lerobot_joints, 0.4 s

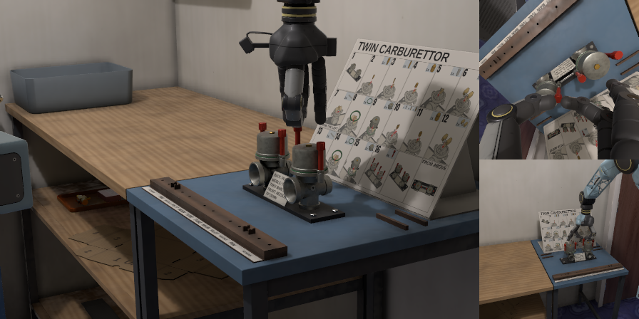R joints -28 42 -31 96 28 51 -56, 752 76 952, -2 2 -100, 76 64 0, 7, tips 0 -17 158, 30 95 177, 0 13 160, -30 95 177. Torso joints 510. Base. Camera -172 -953 1232, 59 77 -24, 79 -62 -3
{"j1.pos": -28.0, "j2.pos": 41.8, "j3.pos": -31.5, "j4.pos": 96.4, "j5.pos": 28.0, "j6.pos": 50.8, "j7.pos": -55.5, "grip.pos": 5, "thumb_x.pos": 0.0, "thumb_y.pos": -17.5, "thumb_z.pos": 158.0, "index_x.pos": 30.3, "index_y.pos": 94.9, "index_z.pos": 176.6, "middle_x.pos": 0.0, "middle_y.pos": 12.9, "middle_z.pos": 159.9, "ring_x.pos": -30.3, "ring_y.pos": 94.9, "ring_z.pos": 176.6, "t1.pos": 510.0, "forward.pos": 0.0, "left.pos": 0.0, "turn_left.pos": 0.0}

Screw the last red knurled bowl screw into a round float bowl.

{"j1.pos": -27.8, "j2.pos": 42.3, "j3.pos": -31.0, "j4.pos": 96.5, "j5.pos": 28.3, "j6.pos": 50.0, "j7.pos": -55.7, "grip.pos": 0, "thumb_x.pos": 0.0, "thumb_y.pos": -10.6, "thumb_z.pos": 153.9, "index_x.pos": 30.3, "index_y.pos": 94.5, "index_z.pos": 176.7, "middle_x.pos": 0.0, "middle_y.pos": 4.6, "middle_z.pos": 155.1, "ring_x.pos": -30.3, "ring_y.pos": 94.5, "ring_z.pos": 176.7, "t1.pos": 510.0, "forward.pos": -0.1, "left.pos": 0.0, "turn_left.pos": 0.0}
